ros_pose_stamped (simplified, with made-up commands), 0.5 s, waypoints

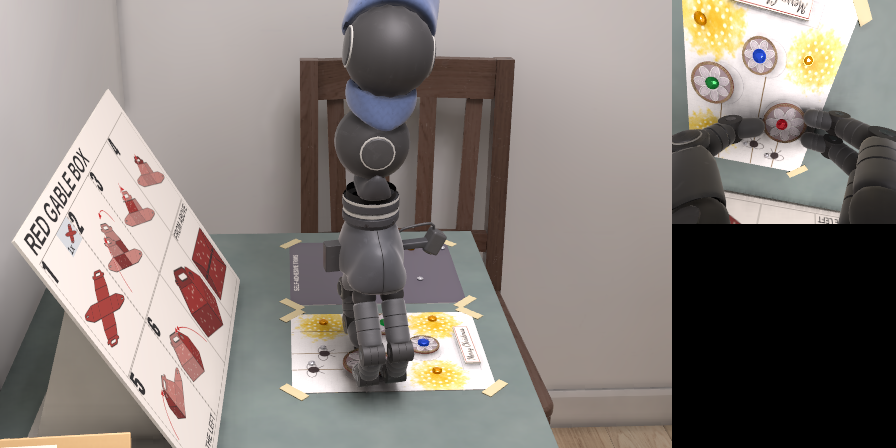R 660 -458 812, 0 0 -100, 50 86 0, 44, tips 0 -35 158, 15 32 160, -15 32 160. Base. Camera 1353 212 1426, -63 -66 -42, -73 69 1
pose: {position: {x: 0.6604, y: -0.4576, z: 0.8117}, orientation: {x: -0.261, y: -0.965, z: 0.000, w: 0.002}}
gripper: {position: 0.0442}
thumb: {thumb_x: 0.0000, thumb_y: -0.0346, thumb_z: 0.1583}
index: {index_x: 0.0152, index_y: 0.0321, index_z: 0.1595}
middle: {middle_x: -0.0152, middle_y: 0.0320, middle_z: 0.1598}
base: {forward: 0.0000, left: 0.0000, turn_left: 0.000}

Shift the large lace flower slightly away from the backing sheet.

pose: {position: {x: 0.6612, y: -0.4586, z: 0.8036}, orientation: {x: -0.261, y: -0.965, z: 0.001, w: 0.004}}
gripper: {position: 0.0403}
thumb: {thumb_x: 0.0000, thumb_y: -0.0325, thumb_z: 0.1573}
index: {index_x: 0.0152, index_y: 0.0311, index_z: 0.1591}
middle: {middle_x: -0.0152, middle_y: 0.0309, middle_z: 0.1596}
base: {forward: 0.0000, left: 0.0000, turn_left: -0.001}
